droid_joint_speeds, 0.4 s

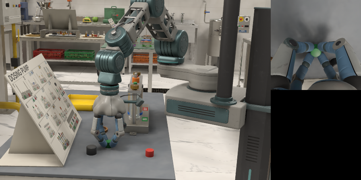R joints 2 -93 46 88 0 45 17, 223 438 22, 0 0 -100, 29 96 0, 19, tips 0 -19 156, 19 0 157, 0 19 157, -19 0 157. Torso joints 592. Base. Camera -407 1343 463, 49 -84 -24, -86 -51 3

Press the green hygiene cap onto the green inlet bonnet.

[0.00, 0.00, -0.06, 0.01, 0.00, 0.05, 0.00, 0.97, 0.000, -0.002, 0.002, 0.000, 0.000, 0.003, 0.000, 0.000, 0.000, 0.000, 0.000, 0.000, 0.000, 0.000, 0.000, 0.000]
